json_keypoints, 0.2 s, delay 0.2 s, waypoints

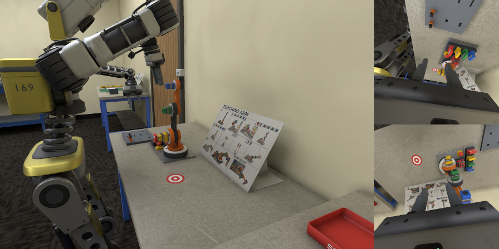R 383 70 1145, 20 0 -98, 0 100 0, 44. L 333 434 975, 0 -51 -86, 100 0 0, 44. Base. Camera 114 -857 1242, 38 88 -29, 92 -40 -1
{"right": {"points": [359.4, 70.0, 1262.4, 383.3, 37.7, 1145.0, 383.1, 101.4, 1144.7]}, "left": {"points": [333.0, 495.0, 1077.9, 365.0, 433.9, 974.7, 301.4, 433.7, 974.7]}, "base": [0.0, 0.0, 0.000]}

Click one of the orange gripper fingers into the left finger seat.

{"right": {"points": [359.0, 69.8, 1261.9, 383.5, 37.7, 1144.5, 383.5, 101.4, 1144.4]}, "left": {"points": [299.1, 543.0, 977.1, 331.2, 482.2, 873.7, 267.6, 482.0, 873.6]}, "base": [-0.1, 0.0, 0.000]}
